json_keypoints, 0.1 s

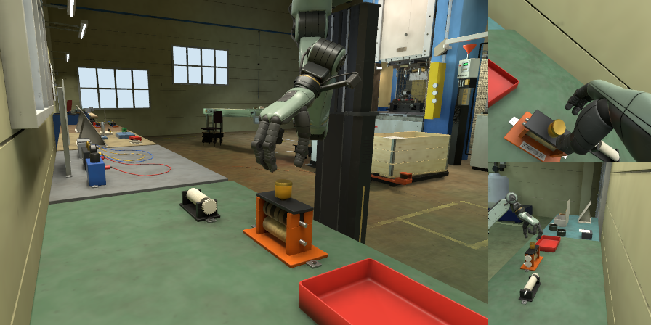R 483 451 197, 0 -1 -100, 100 4 0, 57, tips 20 18 149, 31 95 150, 8 94 150, -14 48 80. Base. Camera 873 1032 330, -44 -88 -19, -90 45 0
{"arm": {"points": [483.2, 451.6, 317.0, 444.7, 449.2, 197.0, 522.0, 452.3, 197.0], "thumb": [19.6, 17.8, 148.8], "index": [31.1, 94.5, 150.1], "middle": [7.9, 94.1, 149.9], "ring": [-13.5, 48.2, 79.8]}, "base": [0.0, 0.0, 0.000]}

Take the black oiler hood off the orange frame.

{"arm": {"points": [483.1, 452.6, 304.8, 444.1, 450.7, 184.9, 521.6, 454.1, 184.8], "thumb": [19.7, 17.4, 148.8], "index": [31.2, 94.8, 150.1], "middle": [7.9, 94.3, 149.9], "ring": [-13.5, 48.2, 79.9]}, "base": [0.1, 0.0, 0.000]}
